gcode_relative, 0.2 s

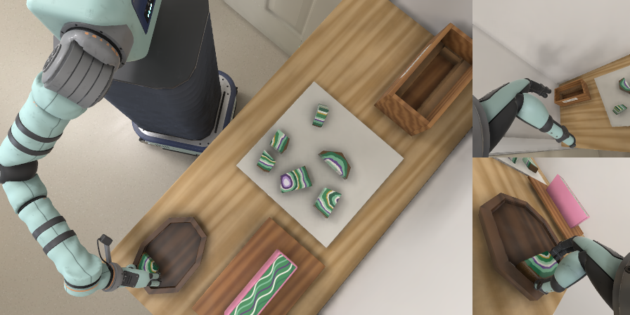R 147 -633 38, 0 0 -100, 99 -15 0, 47, tips 12 8 104, 17 68 105, 3 67 105. L 478 14 499, 0 0 -100, -100 0 0, 81, tips 13 10 103, 18 -89 104, 3 -90 105. Base. Camera 356 -422 1041, -4 14 -99, 98 21 -1

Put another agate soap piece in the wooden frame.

T1 G91 G1 X-0.5 Y-0.1 Z1.2 A0.0 B0.0 C0.0 S47.0
T1 M100 (thumb) -1.1 -15.1 1.1
T1 M100 (index) -0.4 9.2 0.9
T1 M100 (middle) -0.1 5.1 1.0
